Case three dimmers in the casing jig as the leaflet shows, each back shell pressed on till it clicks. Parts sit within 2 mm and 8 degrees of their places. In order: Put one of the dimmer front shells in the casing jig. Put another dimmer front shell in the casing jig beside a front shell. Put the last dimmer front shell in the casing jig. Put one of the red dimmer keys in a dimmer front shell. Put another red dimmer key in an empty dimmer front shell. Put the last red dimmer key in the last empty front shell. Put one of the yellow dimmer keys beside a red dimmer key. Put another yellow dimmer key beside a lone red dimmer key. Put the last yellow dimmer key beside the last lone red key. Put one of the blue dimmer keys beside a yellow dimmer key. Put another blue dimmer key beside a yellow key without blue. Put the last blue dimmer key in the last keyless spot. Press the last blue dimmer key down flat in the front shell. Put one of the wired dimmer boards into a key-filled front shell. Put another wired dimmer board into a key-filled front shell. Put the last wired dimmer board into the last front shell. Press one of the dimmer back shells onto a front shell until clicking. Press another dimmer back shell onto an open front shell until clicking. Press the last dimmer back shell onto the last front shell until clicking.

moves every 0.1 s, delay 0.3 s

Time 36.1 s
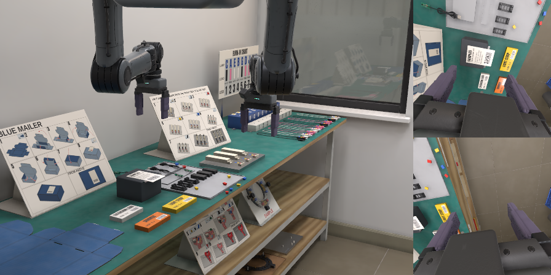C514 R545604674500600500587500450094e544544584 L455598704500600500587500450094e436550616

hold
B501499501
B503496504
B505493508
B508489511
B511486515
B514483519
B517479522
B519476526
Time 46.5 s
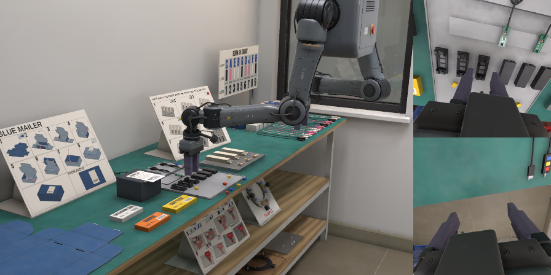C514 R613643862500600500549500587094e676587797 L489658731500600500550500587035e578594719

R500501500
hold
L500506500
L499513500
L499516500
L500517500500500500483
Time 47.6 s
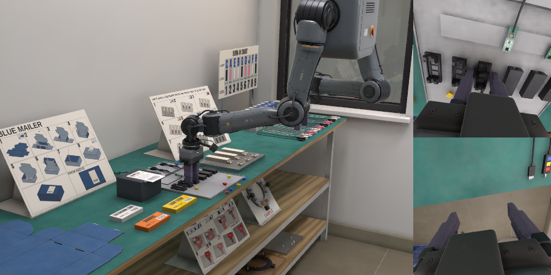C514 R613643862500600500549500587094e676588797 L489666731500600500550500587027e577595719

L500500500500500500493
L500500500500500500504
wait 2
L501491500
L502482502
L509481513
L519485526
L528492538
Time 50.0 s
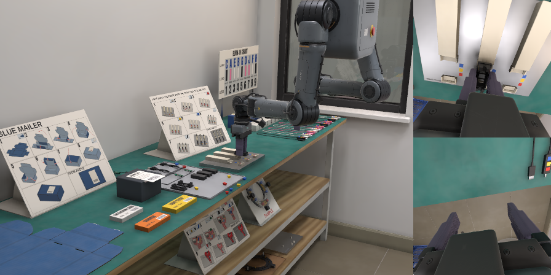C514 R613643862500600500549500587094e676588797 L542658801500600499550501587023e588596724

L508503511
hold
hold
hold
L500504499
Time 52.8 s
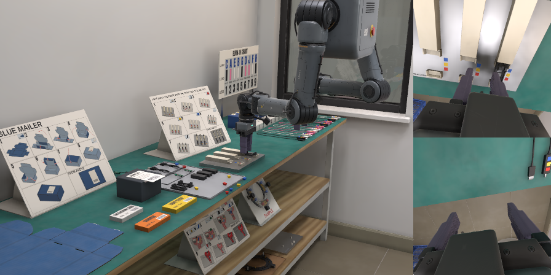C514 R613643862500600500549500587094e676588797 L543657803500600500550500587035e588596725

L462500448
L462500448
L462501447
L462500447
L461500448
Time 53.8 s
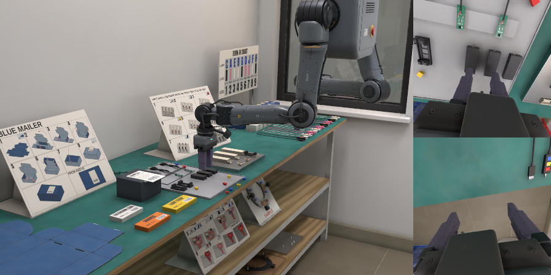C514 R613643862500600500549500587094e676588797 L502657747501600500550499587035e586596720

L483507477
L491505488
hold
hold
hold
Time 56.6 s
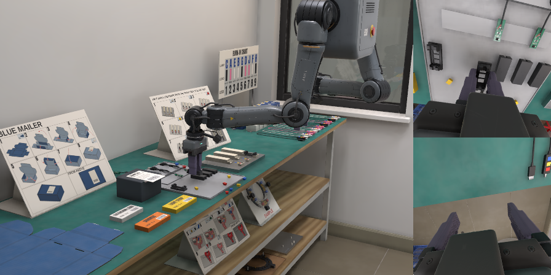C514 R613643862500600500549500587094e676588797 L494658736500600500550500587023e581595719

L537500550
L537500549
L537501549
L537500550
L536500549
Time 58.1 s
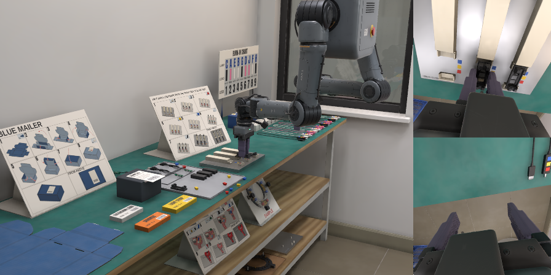C514 R613643862500600500549500587094e676588797 L542660798500600500550500587023e590596722

L500505500
L500505500
L499504500
L500503500
hold
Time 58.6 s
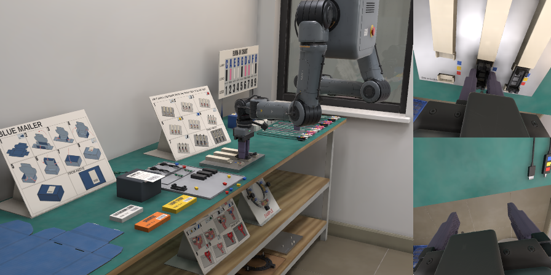C514 R613643862500600500549500587094e676588797 L542661798500600500550500587023e590596722

hold
L500501499500500500510
L500501499500500500507
hold
hold
L500495501
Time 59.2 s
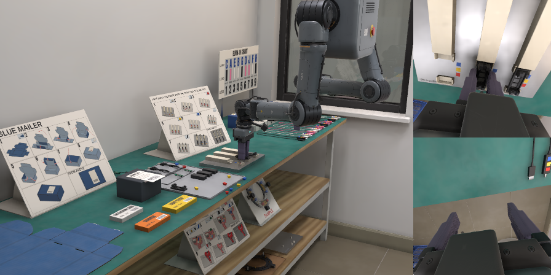C514 R613643862500600500549500587094e676588797 L542662798500600500550500587023e590596722

L500486501
L495484494500500500505
L487491482
L478497469
L470499458
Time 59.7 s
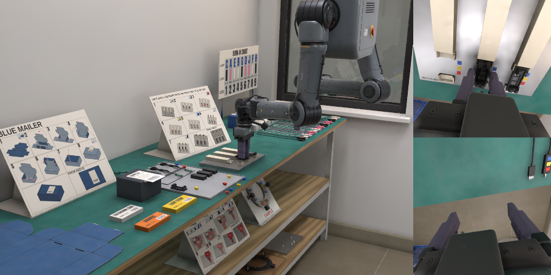C514 R613643862500600500549500587094e676588797 L542660798500600500550500587030e590596722

L465500452
L463500451
L463500451
L464500451
L464500450
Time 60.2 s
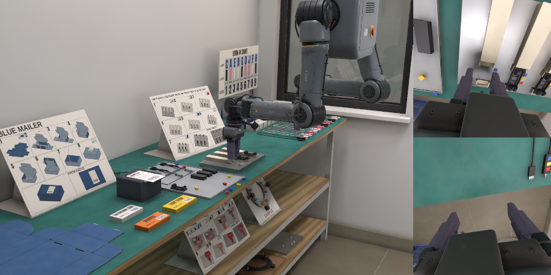C514 R613643862500600500549500587094e676588797 L529657780500600500550500587035e593596717

L463500450
L463500451
L464500451
L464500451
L463500450
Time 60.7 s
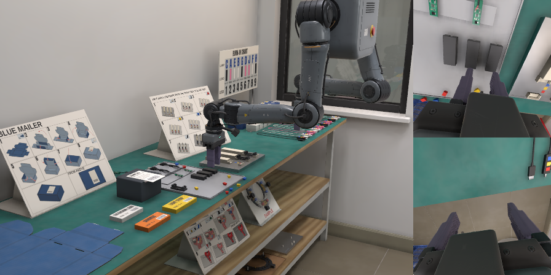C514 R613643862500600500549500587094e676588797 L508657752501600500550499587035e591596718

L465499452
L468500457
L474503464
L480506473
L488506484
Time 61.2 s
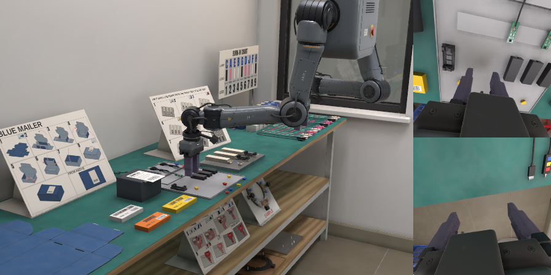C514 R613643862500600500549500587094e676588797 L487657725501600500550499587035e577595719

L495502494
L500500499
hold
hold
L500506500
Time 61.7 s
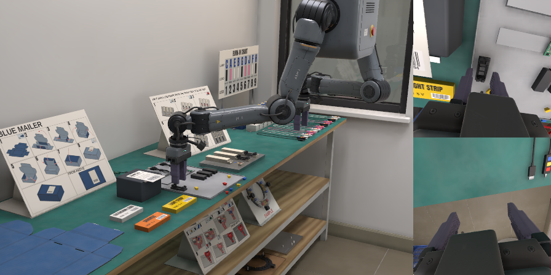C514 R613643862500600500549500587094e676588797 L478659712500600500550500587035e567592716

L501511500
L501514500e498500503
L500514500500500500483
L500509501
L499503500
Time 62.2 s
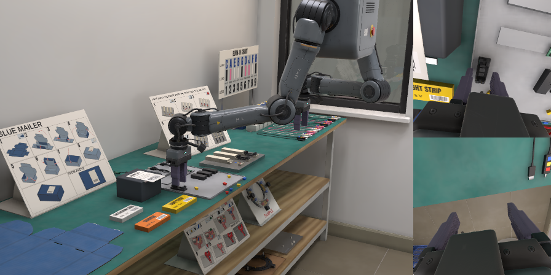C514 R613643862500600500549500587094e676588797 L478662712500600500550500587035e567592715

L499501500
hold
hold
hold
L500500499500500500493
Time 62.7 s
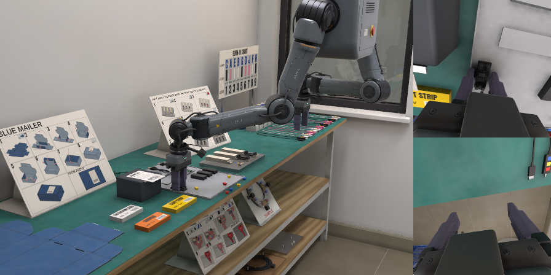C514 R613643862500600500549500587094e676588797 L478666712500600500550500587024e566592716

L500500499500500500504
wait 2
L500495500
L502489502
L509483511
L517480522
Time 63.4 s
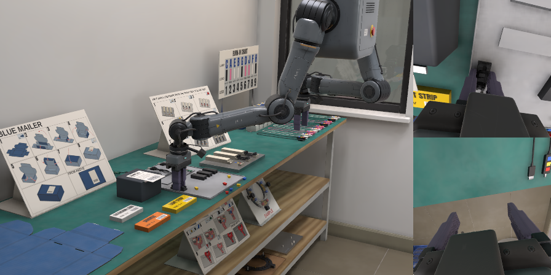C514 R613643862500600500549500587094e676588797 L478666712500600500550500587023e566592716

L527487535
L533496544
L537500547
L537500547
L536500547
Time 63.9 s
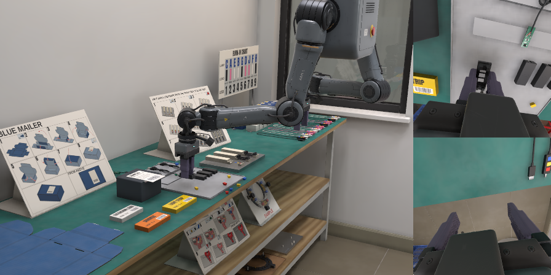C514 R613643862500600500549500587094e676588797 L487658724500600500550500587023e575594718

L535501547
L535501547
L536500546
L536500546
L535500546
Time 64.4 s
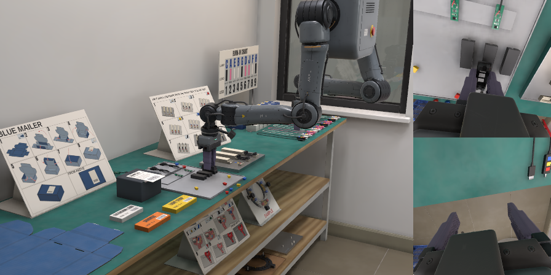C514 R613643862500600500549500587094e676588797 L508658750500600500550500587023e591596718

L533500543
L529501538
L523503530
L516504522
L508503511
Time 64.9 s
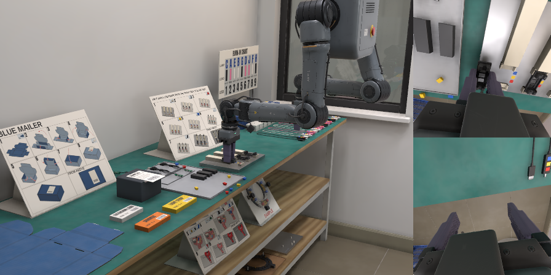C514 R613643862500600500549500587094e676588797 L527658775500600500550500587023e594596715

L502501503
hold
hold
L500503500
L500507500
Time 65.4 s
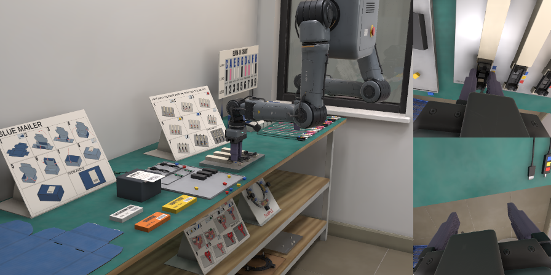C514 R613643862500600500549500587094e676588797 L533659783500600500550500587023e593596716

L501507500
L500505500
L500504500
L500503500
hold
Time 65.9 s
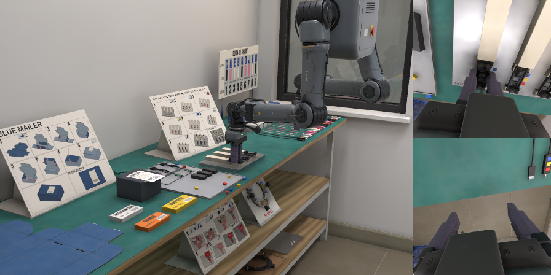C514 R613643862500600500549500587094e676588797 L534662783500600500550500587023e594596717

hold
L500501500500500500510
L500501500500500500507
hold
hold
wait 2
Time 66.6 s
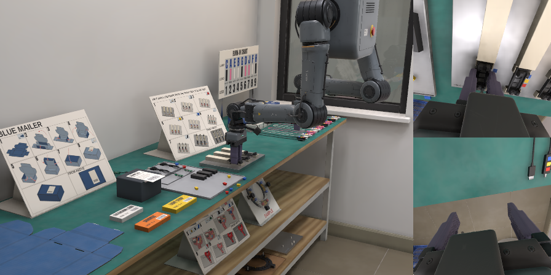C514 R613643862500600500549500587094e676588797 L534662783500600500550500587024e594596717

L500495500
L500486500
L498484493500496500492
L495490480500489500500
L492496465500481500500
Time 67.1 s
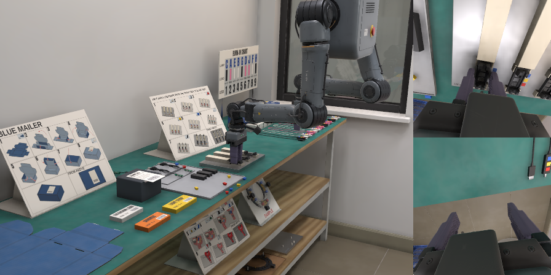C514 R613643862500600500549500587094e676588797 L534661783500600500550500587030e594596717

L489499451500474500500
L486500444500471500500
L486501443499470500500
L486501444499469500500
L486500443500469500500
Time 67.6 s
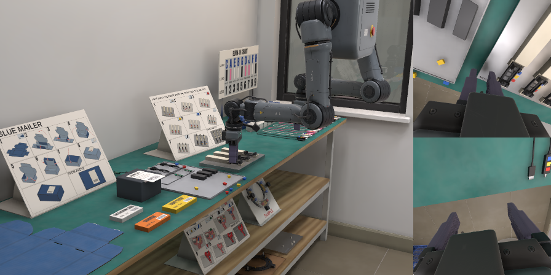C514 R613643862500600500549500587094e676588797 L529657765500600501518499598022e599596711

L486500445500471500500
L487502450499473500500
L489506460499477500500
L492511472499483500500
L496511485500489500500
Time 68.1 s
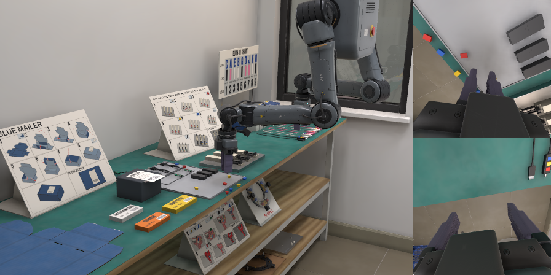C514 R613643862500600500549500587094e676588797 L521657734500600501461499592022e607595712

L499506494500495500500
hold
hold
hold
L499505501500499500500
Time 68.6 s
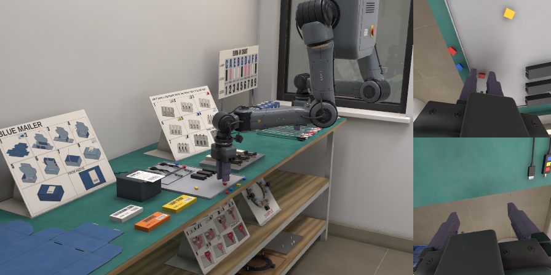C514 R613643862500600500549500587094e676588797 L518661723501600501441500581022e605595718

L499510501500498500500
L500509501
L500506501500500500487
hold
L500501500
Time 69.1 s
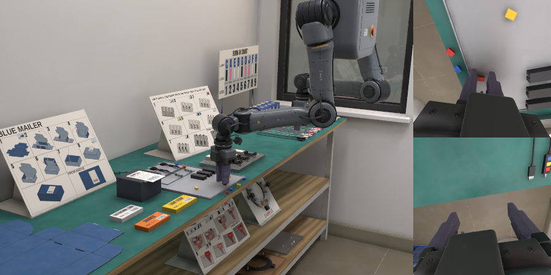C514 R613643862500600500549500587094e676588797 L518664723501600501440500580022e605595719

hold
hold
hold
hold
L500500500500500500496
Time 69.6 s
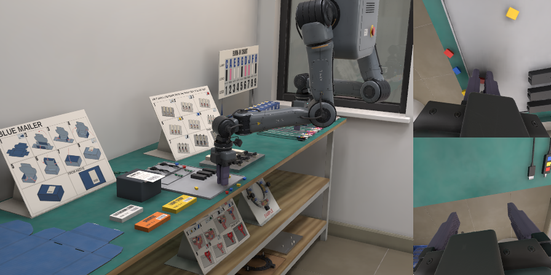C514 R613643862500600500549500587094e676588797 L518665723501600501440500580013e605595720

L500500500500500500504
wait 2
L500495500
L501489502500501500500
L504481513500507500500
L509477527500513500500
L516485543500518500500
L520495555500520500500
L521499560500521500500
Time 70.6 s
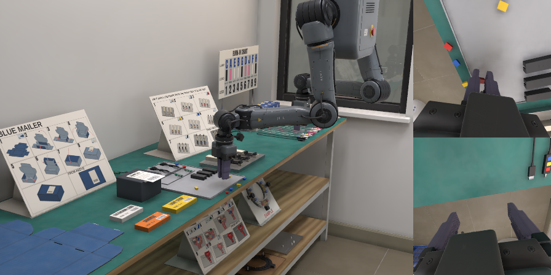C514 R613643862500600500549500587094e676588797 L519659727500600500446500584013e606595716

L521499560501522500500
L520500560501521499500
L521500561501521499500
L520500562501522500500
L520500561501522500500
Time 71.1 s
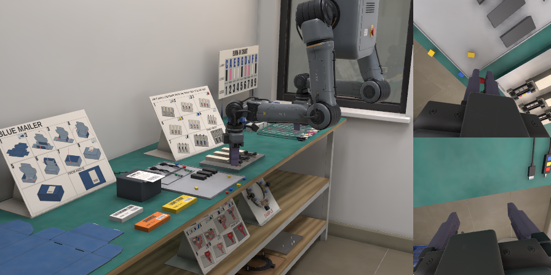C514 R613643862500600500549500587094e676588797 L531656758500600500482500598013e604595706

L520499561501521500500
L520499561501521500500
L519500556500520500500
L517501550500518500500
L513504539501514499500
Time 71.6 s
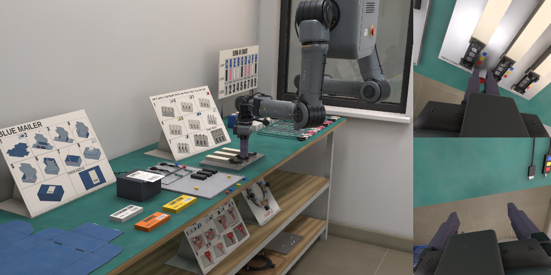C514 R613643862500600500549500587094e676588797 L543656791500600500524500597013e592596715

L509506527501510499500
L505505514501505500500
hold
L500500500500500500500
hold
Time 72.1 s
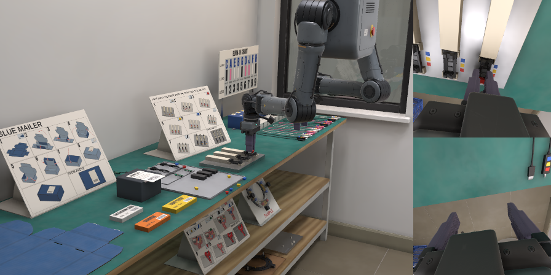C514 R613643862500600500549500587094e676588797 L551658813501600499549500587013e587595731

L500500500
L499504499
L499508499
L501507499
L501504500
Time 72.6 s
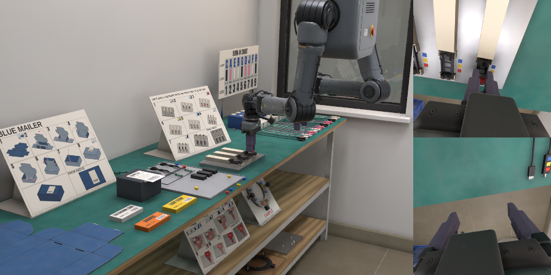C514 R613643862500600500549500587094e676588797 L551658813500600500550500587013e587595732

L500503500
L500503500
hold
hold
L500501499500500500510
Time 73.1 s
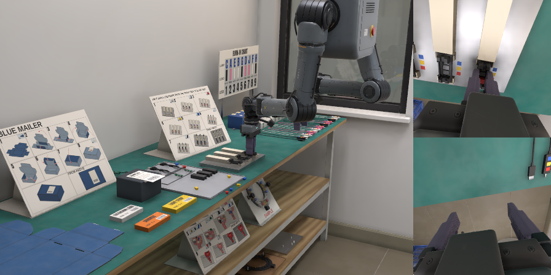C514 R613643862500600500549500587094e676588797 L551661813500600500550500587013e588595732

L500501499500500500506
hold
hold
L500499500
L500493500
L499487498500502500503
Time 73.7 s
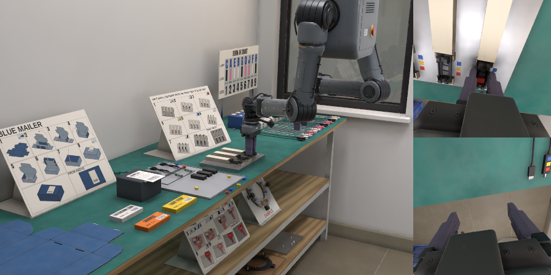C514 R613643862500600500549500587094e676588797 L551662813500600500550500587023e588595732

L496489486500510500500
L493494470500520500500
L490497453500531500500
L487499442500539500500
L485501437500542500500
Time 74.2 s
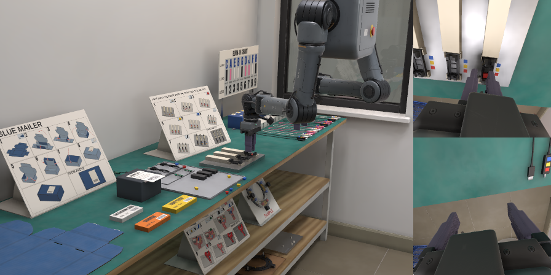C514 R613643863500600500549500587094e676588797 L550657809500600500559500581020e588595729

L485501437500543500500
L485500438499543500500
L485500437499543500500
L484500438500542500500
L485500438500542500500
